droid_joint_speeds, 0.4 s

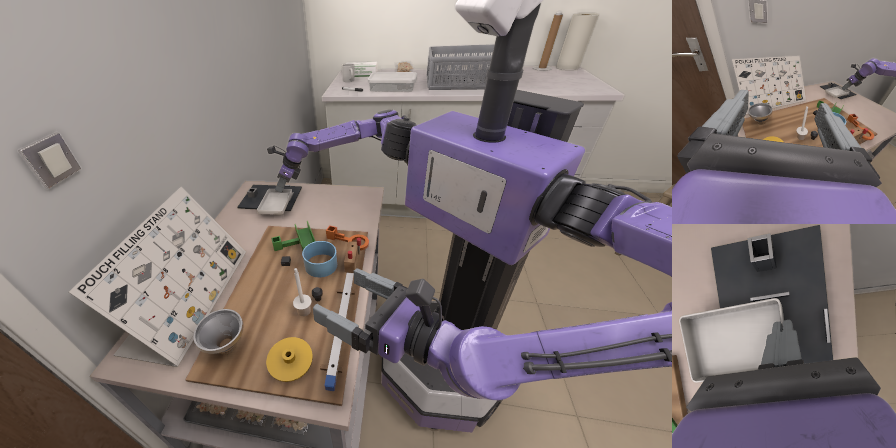R joints 107 134 69 111 43 69 10, 275 -690 41, 35 -35 -87, -71 -70 0, 2. L joints 129 54 44 107 48 -41 67, 546 80 306, 27 -96 -7, -96 -26 -14, 94. Torso joints 651. Base. Camera 733 351 710, -45 -65 -62, -79 61 -6

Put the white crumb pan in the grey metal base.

[-0.05, 0.01, 0.23, -0.09, 0.13, 0.14, -0.19, 1.00, 0.00, 0.00, 0.00, 0.00, 0.00, 0.00, 0.00, 0.00, 0.000, 0.000, 0.000, 0.000]
